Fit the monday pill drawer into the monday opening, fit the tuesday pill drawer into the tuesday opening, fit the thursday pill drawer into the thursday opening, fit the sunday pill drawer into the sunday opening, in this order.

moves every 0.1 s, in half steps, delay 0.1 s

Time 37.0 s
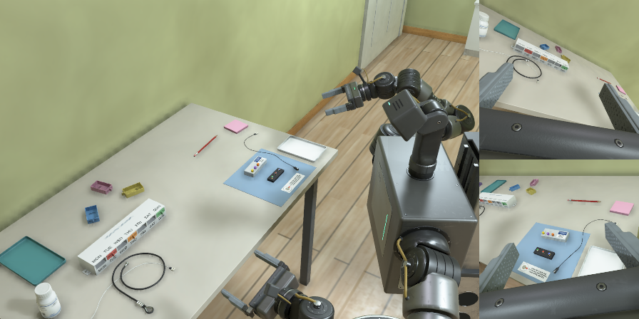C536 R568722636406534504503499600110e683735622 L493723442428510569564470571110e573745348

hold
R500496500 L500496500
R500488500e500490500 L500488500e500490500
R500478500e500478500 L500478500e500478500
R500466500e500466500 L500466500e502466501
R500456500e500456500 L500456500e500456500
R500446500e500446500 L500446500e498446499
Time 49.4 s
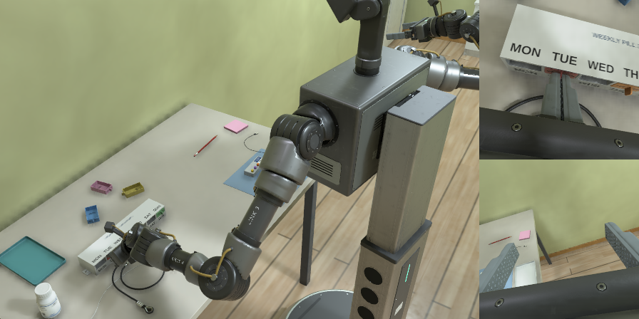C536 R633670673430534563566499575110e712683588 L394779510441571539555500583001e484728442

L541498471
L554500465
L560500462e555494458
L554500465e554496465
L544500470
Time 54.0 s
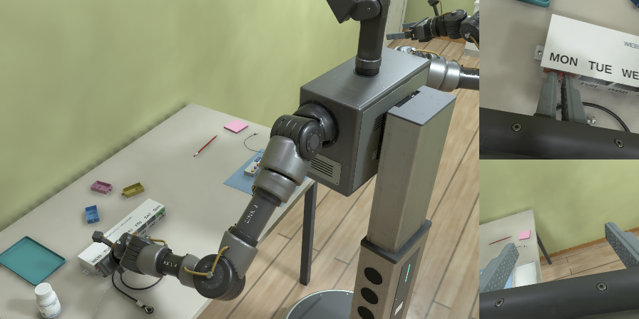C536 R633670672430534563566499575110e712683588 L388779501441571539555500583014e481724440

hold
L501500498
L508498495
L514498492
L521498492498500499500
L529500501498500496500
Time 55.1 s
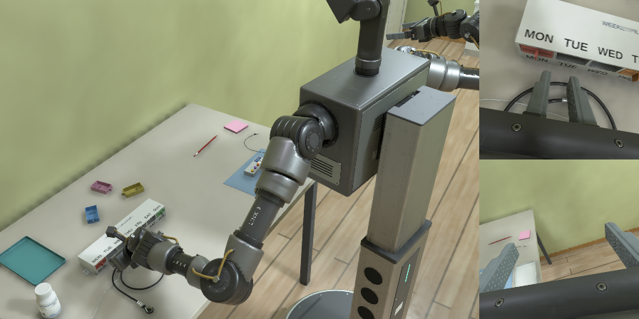C536 R633670672430534563566499575110e712683588 L398779506442572538555500583022e486726438

L551500579e513538533
L541500571e507530532
L528500559e500524531
L508500542e494516526
L494502526e489510522
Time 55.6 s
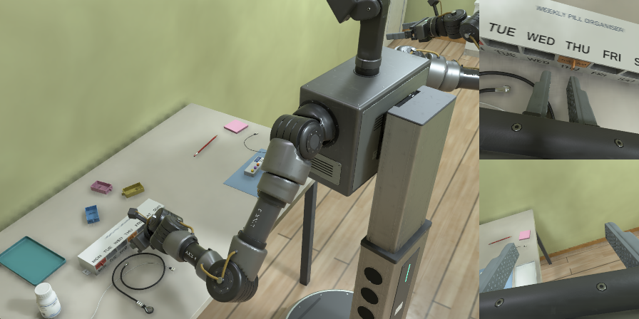C536 R633670673430534563566499575110e712683588 L409779524442572538555500583022e488734446

L486500515e488504516
L485500510e490502513
Le493502508
L496500502
hold
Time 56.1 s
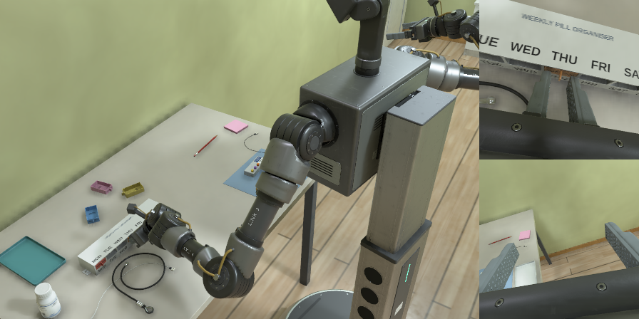C536 R633670672430534563566499575110e712683588 L407779528442572538555500583022e486735450

hold
L500500500500502500478
hold
L500500500500500500500
hold
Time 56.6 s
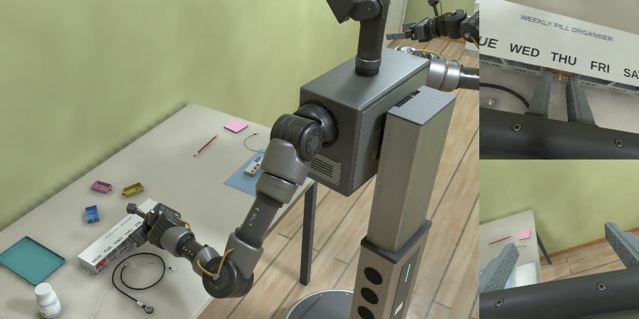C536 R633670672430534563566499575110e712683588 L407779529443572539556500583012e486735450

hold
hold
L505500496
L514500492
L530500481
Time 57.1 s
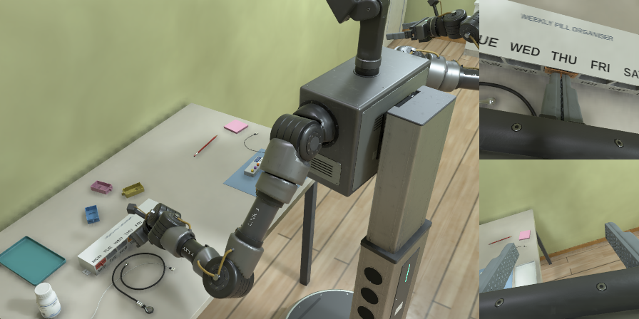C536 R633670673430534563566499575110e712683588 L407779528442572538556500583001e486735449

L544500470
L555500463
L558500462e550490455
L553500466e549492462
L544500470e543492467
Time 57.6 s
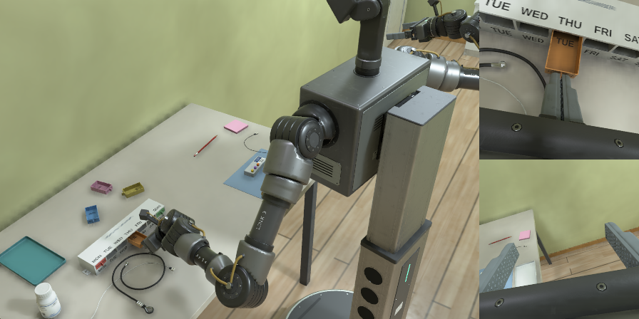C536 R633670672430534563566499575110e712683588 L419779521442572538556500583001e494733441

L529496475e533490473
L514494476502500501500e522488478
L494492466e510482476
L481496454
L463496441
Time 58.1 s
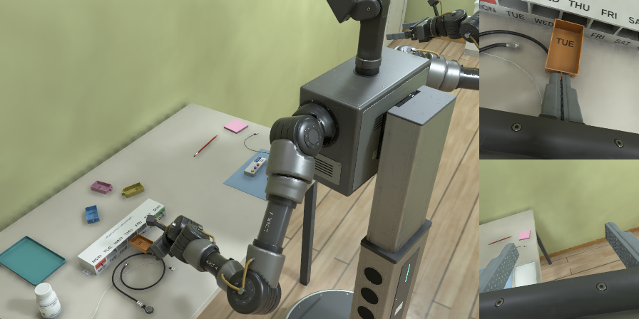C536 R633670673430534563566499575110e712683588 L423778513442572539556500583001e501731434

L456498434
L456502437
L461504449
L469506470
L474506489
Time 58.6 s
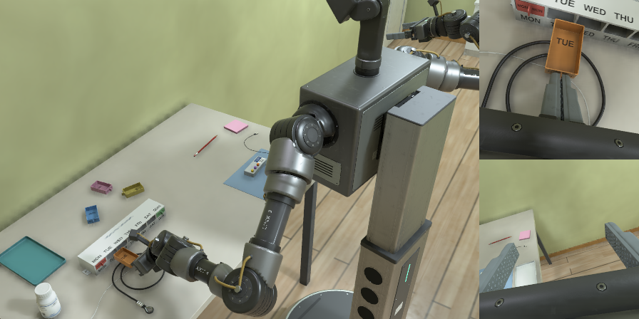C536 R633670672430534563566499575110e712683588 L413778499442572539556500583001e499723428

L482506503
L487504506
L493502503
hold
hold
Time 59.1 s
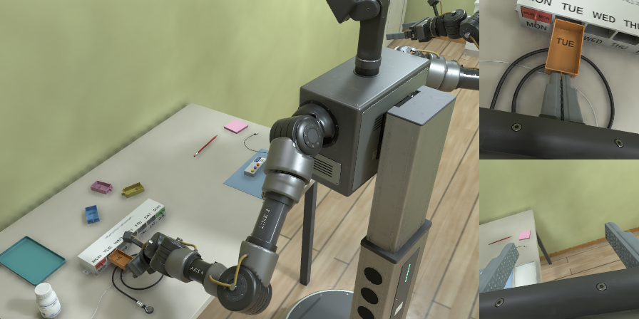C536 R633670673430534563566499575110e712683588 L410779500442572539556500583001e496723429

hold
L499500502
L495500504497500501500
L491500507
L489498507
L484498511
L476498516
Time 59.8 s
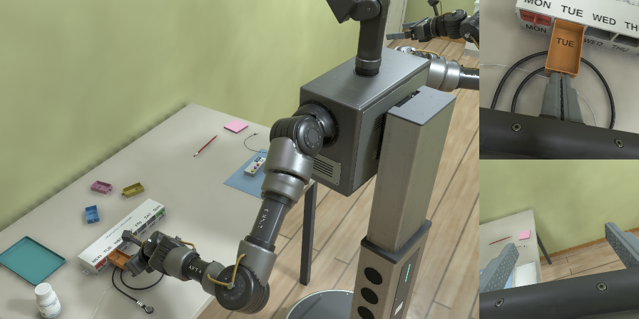C536 R633670672430534563566499575110e712683588 L408779500442572538556501583001e495723430

L466500522e473512526
L459500526
L456500530
L459500529
L465500523
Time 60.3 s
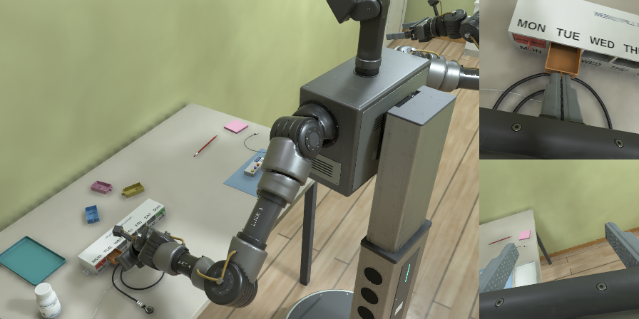C536 R633670672430534563566499575110e712683588 L400779506442572538556501583001e487725436

L474500517
L482500510
L489500507
hold
L496500502
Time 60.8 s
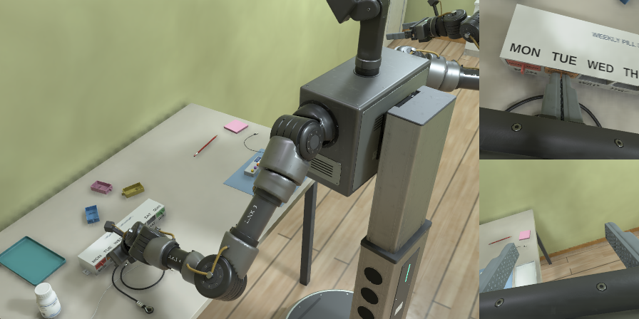C536 R633670673430534563566499575110e712683588 L394779510442572538556501583001e482726441

hold
hold
L500500500500500500500
hold
hold
hold
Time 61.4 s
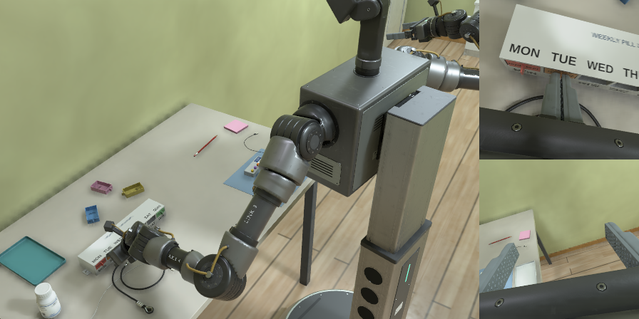C536 R633670672430534563566499575110e712683588 L394779510442572538556501583001e482726441

L499502502500500500521
hold
hold
hold
hold
L505498496
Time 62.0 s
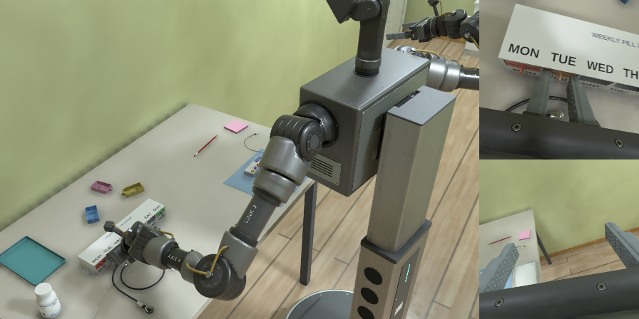C536 R633670673430534563566499575110e712683588 L394779510442572538556501583022e482726441

L510498492
L518500490
L526504492499500497500
L535504512
L541502534499500497500
